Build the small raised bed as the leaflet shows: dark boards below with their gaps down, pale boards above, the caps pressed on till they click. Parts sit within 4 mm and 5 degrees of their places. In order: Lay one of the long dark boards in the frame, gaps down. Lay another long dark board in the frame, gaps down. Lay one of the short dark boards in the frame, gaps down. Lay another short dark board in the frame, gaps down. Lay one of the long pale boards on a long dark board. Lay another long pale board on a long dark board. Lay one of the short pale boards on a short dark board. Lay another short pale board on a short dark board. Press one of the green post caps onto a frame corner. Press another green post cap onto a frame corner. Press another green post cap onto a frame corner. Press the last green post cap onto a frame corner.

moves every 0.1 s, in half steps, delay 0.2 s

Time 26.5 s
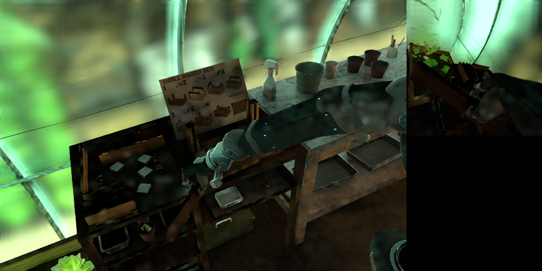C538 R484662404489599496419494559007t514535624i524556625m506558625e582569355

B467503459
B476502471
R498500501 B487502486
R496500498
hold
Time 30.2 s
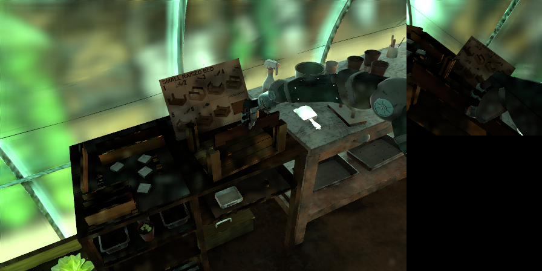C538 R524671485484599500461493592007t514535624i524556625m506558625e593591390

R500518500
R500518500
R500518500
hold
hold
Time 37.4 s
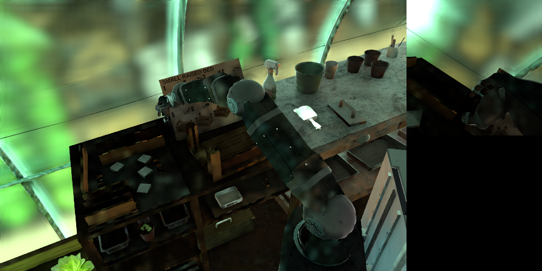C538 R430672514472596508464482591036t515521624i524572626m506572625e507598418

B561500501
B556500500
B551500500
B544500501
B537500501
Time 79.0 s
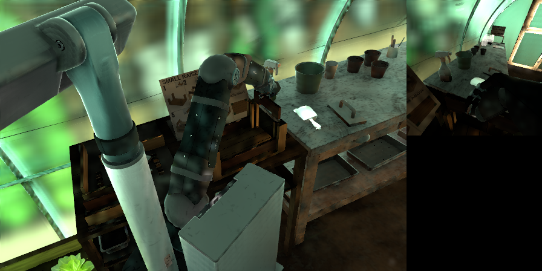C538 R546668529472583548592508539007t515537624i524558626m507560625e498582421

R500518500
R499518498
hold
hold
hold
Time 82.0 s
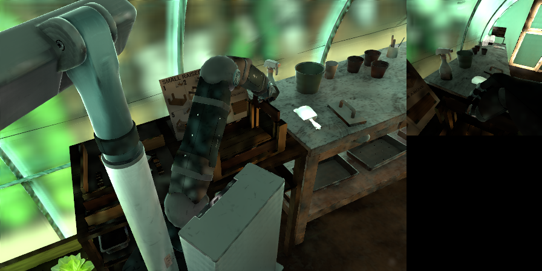C538 R545673529473583548592507540007t515537624i524558626m507560625e498583423

hold
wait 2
R502514499498502501500
R502532499499502503500
R503548501
R502558499498502501500
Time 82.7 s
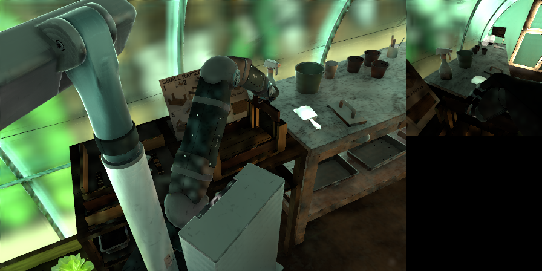C538 R545676529472583548592508539007t515537624i524558626m507560625e499585424

R502566499
R500570500500500500500
R500574500
R499572498
R501560497
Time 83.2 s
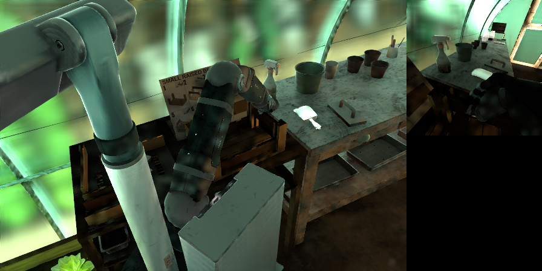C538 R545692529472583548592509538007t515537624i524558626m507560625e503593431

R502544499
R500522500
hold
hold
hold
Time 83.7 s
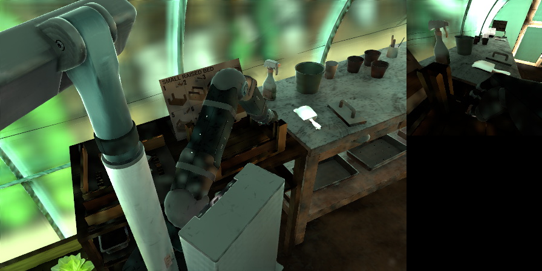C538 R545704529472583548592509538007t515537624i524558626m507560625e505598434

Rt501509497i499494498m500496498
Rt500501500i500500501m500499500
Rt500498500i500502500m500502500
Rt500496500i500504500m500504500
Rt500492500i500509499m500508500
Rt501492500i500507499
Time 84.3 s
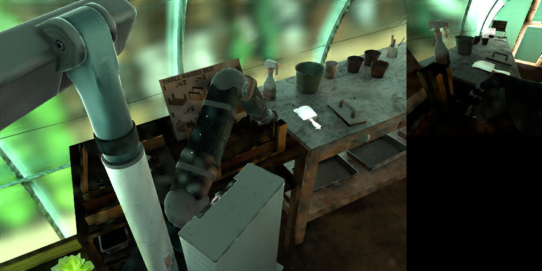C538 R545703529472583548592509538014t514534624i524561626m507563625e505598434

Rt501495500m500501500
Ri500501500
hold
Ri500499500
R500488500
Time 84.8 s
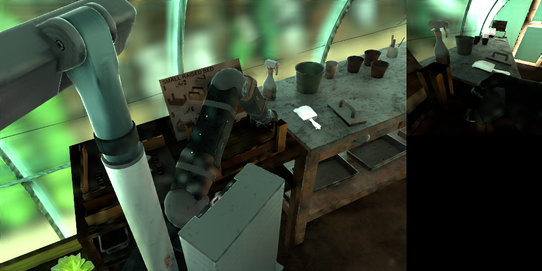C538 R545703529472583548592509538024t515527624i524567625m507566625e505598434

R500470500
R500444500
R499420498
R499404498
R499400498
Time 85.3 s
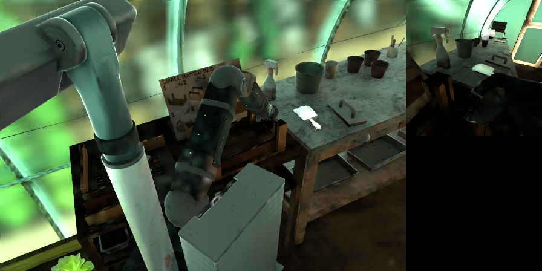C538 R545692529472583548592509538024t515527624i524566625m507566625e502592430

R486414485495494496500
R463440462491484489500
R445466445490476483500
R439482439488472481500
R437490440487472482500
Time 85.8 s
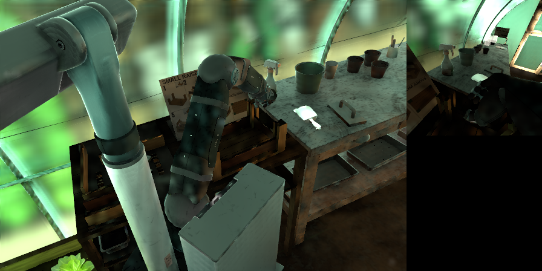C538 R538673520474588540587503549024t515527624i524566625m507566625e495579418

R438494442487472482500
R448496450489476486500
R459498464491482489500
R473500479494488494500
hold
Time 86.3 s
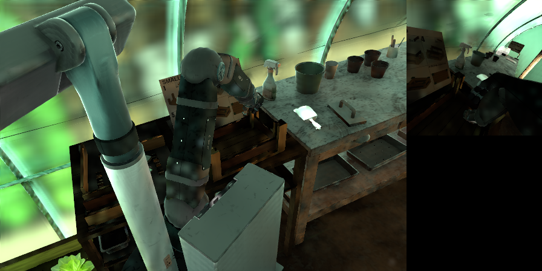C538 R526672506479594528575497566024t515527624i524566625m507566625e488571407

hold
hold
hold
B500500502
B499500508
B498500517
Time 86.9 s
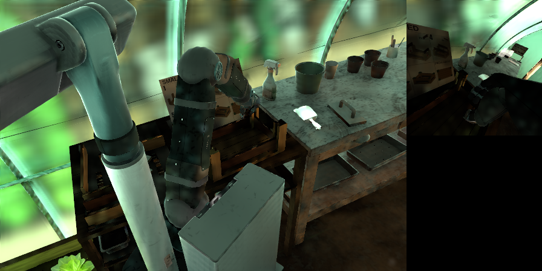C538 R524672505479594526574497567024t515527624i524566625m507566625e487570407

B496500526
R499500498 B495500534
B494500542
R498500501 B493500550
B492500557
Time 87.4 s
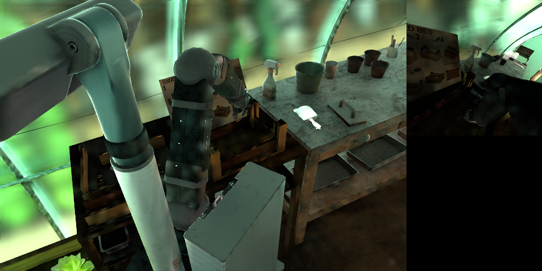C538 R511672508477594524566498575024t515527624i524566625m507566625e484570405

B491499564
B491499569
R499500498 B490499573
B489499576
B489499580
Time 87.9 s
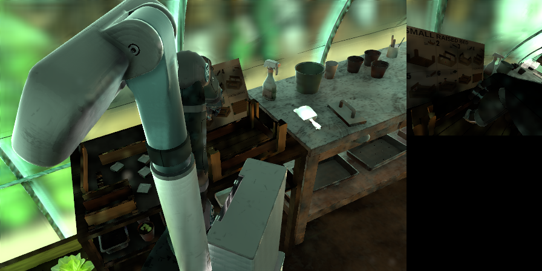C538 R482672508472594518549498587024t515527624i524566625m507566625e478570402

R500498500 B489499582
B489499583
R498500501 B488499583
B488499583
B489499581
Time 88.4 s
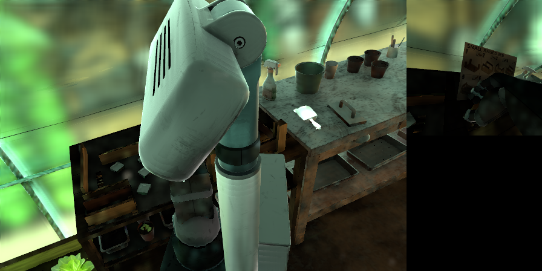C538 R444672498468594509521498598024t515527624i524566625m507566625e471570395

B490499577
B490499573
B490499570
B491499564
R500500500 B492499558
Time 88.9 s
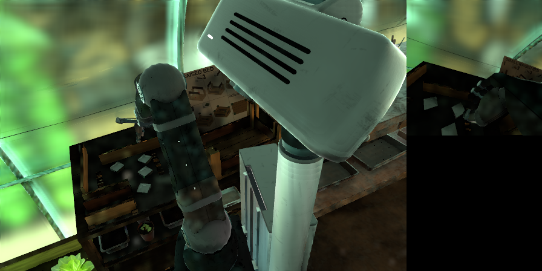C538 R409672475467594499489498599024t515527624i524566625m507566625e467570387

B493499550
B494499543
B496499535
R500500500 B497499527
B498499518
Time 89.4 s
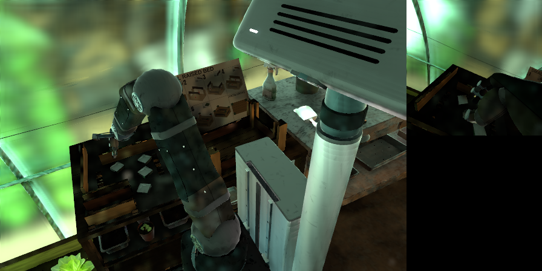C538 R394672459467594493473498596024t515527624i524566625m507566625e466570382

R501500502 B499499510
hold
hold
R500500500
hold
